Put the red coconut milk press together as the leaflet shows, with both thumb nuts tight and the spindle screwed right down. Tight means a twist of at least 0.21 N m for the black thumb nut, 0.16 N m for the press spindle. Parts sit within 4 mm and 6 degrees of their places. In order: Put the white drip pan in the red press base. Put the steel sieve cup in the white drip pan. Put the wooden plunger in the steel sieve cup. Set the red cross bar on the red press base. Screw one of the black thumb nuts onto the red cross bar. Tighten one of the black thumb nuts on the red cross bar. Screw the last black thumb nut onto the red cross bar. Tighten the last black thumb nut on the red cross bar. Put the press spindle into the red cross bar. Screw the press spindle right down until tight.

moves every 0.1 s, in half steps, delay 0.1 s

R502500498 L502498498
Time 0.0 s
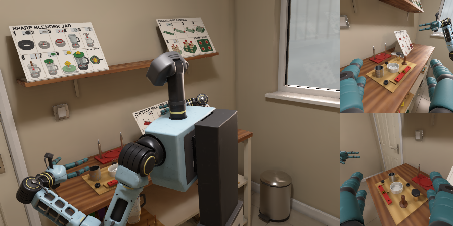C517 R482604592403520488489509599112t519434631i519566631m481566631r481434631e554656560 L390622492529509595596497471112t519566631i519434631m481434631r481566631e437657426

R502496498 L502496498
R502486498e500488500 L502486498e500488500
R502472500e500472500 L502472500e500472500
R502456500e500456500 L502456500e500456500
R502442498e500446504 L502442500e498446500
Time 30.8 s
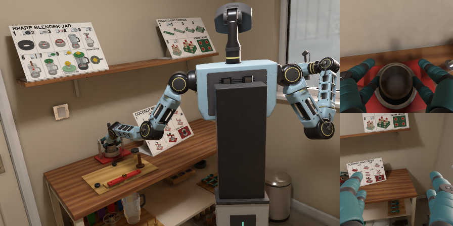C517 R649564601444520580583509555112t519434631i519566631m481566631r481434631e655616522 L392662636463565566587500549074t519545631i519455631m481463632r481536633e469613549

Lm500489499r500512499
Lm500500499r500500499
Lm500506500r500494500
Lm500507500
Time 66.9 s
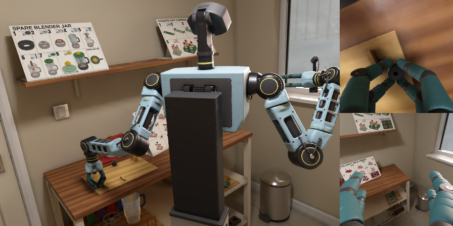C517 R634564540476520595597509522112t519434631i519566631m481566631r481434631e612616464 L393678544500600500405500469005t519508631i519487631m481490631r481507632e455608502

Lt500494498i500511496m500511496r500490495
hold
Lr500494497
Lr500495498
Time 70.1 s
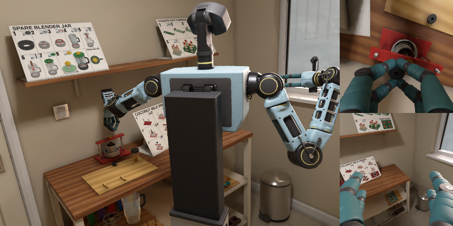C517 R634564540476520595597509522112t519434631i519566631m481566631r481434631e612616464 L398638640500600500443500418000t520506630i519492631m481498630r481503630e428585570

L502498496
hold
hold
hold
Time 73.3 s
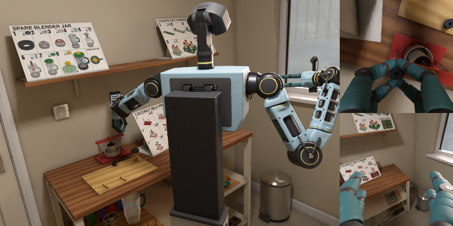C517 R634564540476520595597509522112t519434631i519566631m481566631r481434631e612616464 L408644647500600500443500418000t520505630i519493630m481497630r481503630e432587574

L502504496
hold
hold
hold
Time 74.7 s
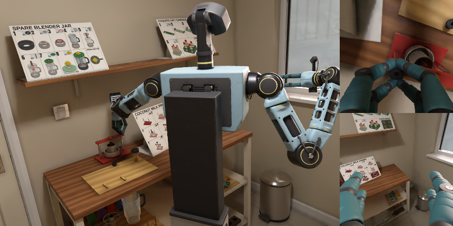C517 R634564540476520595597509522112t519434631i519566631m481566631r481434631e612616464 L408646647500600500444500417000t520505630i519493630m481497630r481503630e432588574

hold
hold
L502502496
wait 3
L500500498
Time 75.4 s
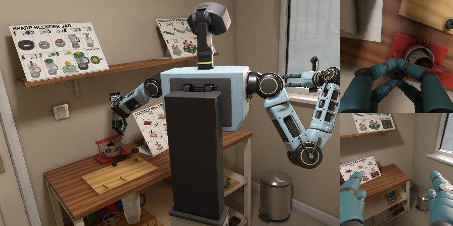C517 R634564540476520595597509522112t519434631i519566631m481566631r481434631e612616464 L408646647500600500444500417000t520505630i519493630m481497629r481503630e432588575

L502500496
L502498496
hold
L502498498
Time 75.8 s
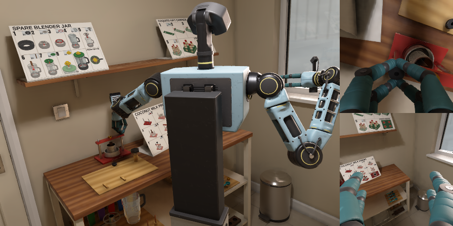C517 R634564540476520595597509522112t519434631i519566631m481566631r481434631e612616464 L408646647500600500444500417000t520505630i519493630m481498629r481503630e432588575

L502500498
hold
L502502498
hold
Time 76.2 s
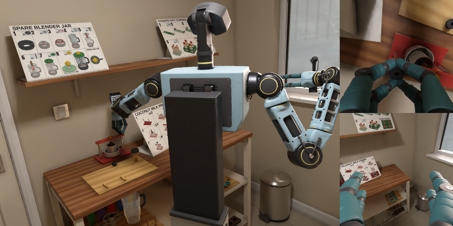C517 R634564540476520595597509522112t519434631i519566631m481566631r481434631e612616464 L408646647500600500443500417000t520505630i519493630m481498629r481503630e432588575

L500504496
hold
L500502496
L500502498
hold
L500500496
L500498494
hold
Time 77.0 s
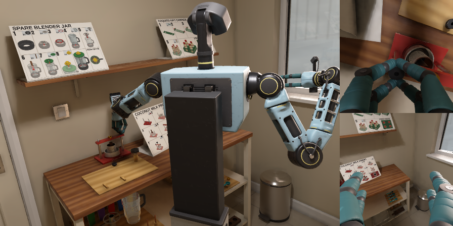C517 R635564540476520595597509522112t519434631i519566631m481566631r481434631e612616464 L408646647500600500443500418000t520505630i519493630m481498629r481503630e432588575

L498496496
L498494498
L500496498
L500500498
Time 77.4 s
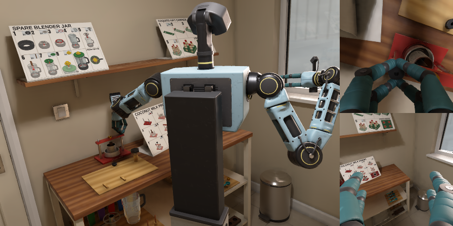C517 R635564540476520595597509522112t519434631i519566631m481566631r481434631e612616464 L408646647500600500443500417000t520505630i519493630m481497630r481503630e432588575

hold
L500502498
L500504498
Lt499497499i500508497m500506498r500493497
L498504498t499496498i500510496m500507497r500491496
L498502498t499495498i500511495m500508496r500490495
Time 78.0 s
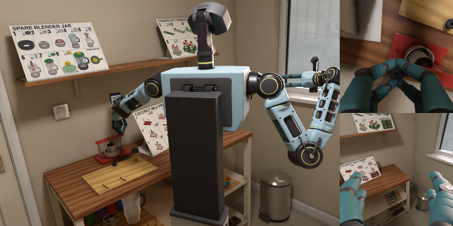C517 R635564540476520595597509522112t519434631i519566631m481566631r481434631e612616465 L408646647500600500443500417000t520505630i519493631m481498630r481503630e432588575

L498500500t499494497i500512494m500510495r500489494
L500500500
L500498500
L500496500
L500498498
L500500498i500511495m500508496r500489495
L500502498i500512495m500509495r500488494
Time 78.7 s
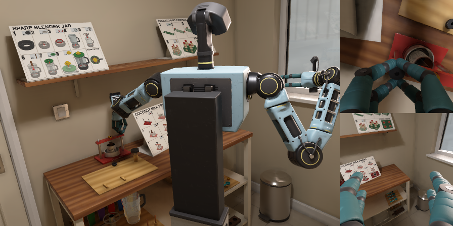C517 R634564540476520595597509522112t519434631i519566631m481566631r481434631e612616464 L408646647500600500443500418000t520506630i519493630m481498630r481504630e433587575

hold
L500504498
L502504498t499495498i500510495m500507496r500490495
L502502500t499494498i500511495m500509496r500489495
L504500498i500512494m500509495r500488494
L504498496
hold
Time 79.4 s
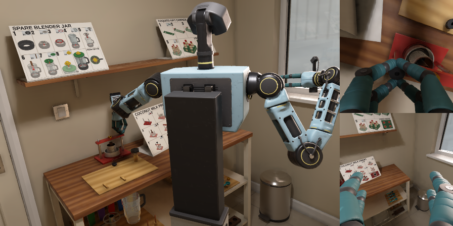C517 R634564540476520595597509522112t519434631i519566631m481566631r481434631e612616465 L408646647500600500444500417000t520505630i519494630m481498629r481504630e433587575

L504496494
L502496496
L502498496
hold
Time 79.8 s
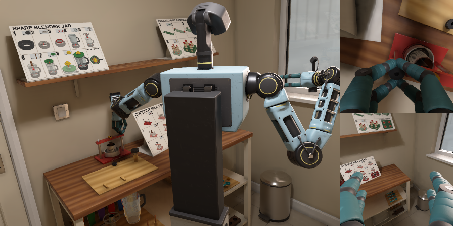C517 R634564541476520595597509522112t519434631i519566631m481566631r481434631e612616465 L408646647500600500444500417000t520505630i519493630m481498629r481504630e432588574

L502500496
L502502496
L502504498
L502502496
L502502494
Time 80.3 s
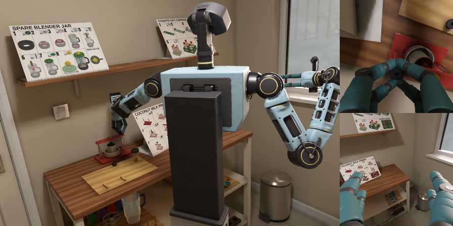C517 R634564540476520595597509522112t519434631i519566631m481566631r481434631e612616464 L408646647500600500444500417000t520505630i519494630m481498629r481504630e432588575

L501500492
L500498496
L500498498
L500500498
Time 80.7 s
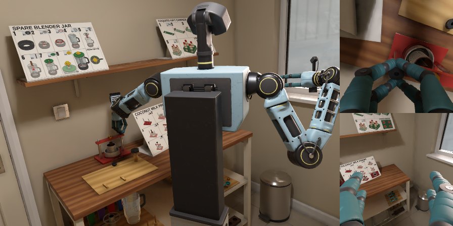C517 R634564540476520595597509522112t519434631i519566631m481566631r481434631e612616464 L408646647500600500444500417000t520505630i519493630m481497629r481503630e432588574

L500502498t498495498i500510496m500508497r500490496
Lt498496499i500508497m500506498r500492497
L500504496t499496498i500509496m500507497r500492496
L500502494t499494497i500511495m500509496r500490495
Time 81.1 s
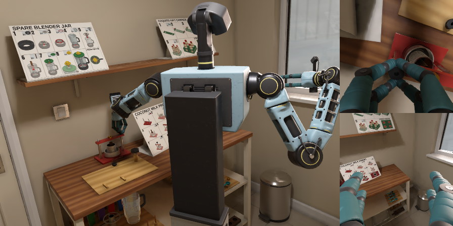C517 R635564540476520595597509522112t519434631i519566631m481566631r481434631e612616464 L408646647500600500444500417000t520505630i519493631m481497630r481503631e432587575

L498500494t499493497i500513494m500510495r500489494
L498500496m500511495r500488494
L498500498
hold
